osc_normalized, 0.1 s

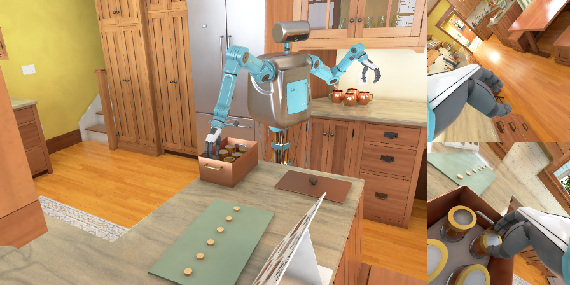R 156 -704 119, 0 -2 -100, 26 -97 2, 37, tips 15 21 124, 24 75 126, 6 71 125. L 326 475 322, 0 0 -100, -99 -15 0, 44, tips 15 -18 124, 24 -76 125, 6 -76 126. Base. Camera 1279 -1594 735, -73 58 -36, 64 77 -5

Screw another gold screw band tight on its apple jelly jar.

[0.007, 0.002, -0.001, 0.011, -0.005, -0.160, 0.55, 0.000, 0.000, 0.000, 0.000, 0.000, 0.000, 0.000, 0.000, 0.000, 0.000, 0.000, 0.000, 0.000, 0.000, 0.000, 0.09, 0.000, 0.000, 0.000, 0.000, 0.000, 0.000, 0.000, 0.000, 0.000, 0.000, 0.000, 0.000]
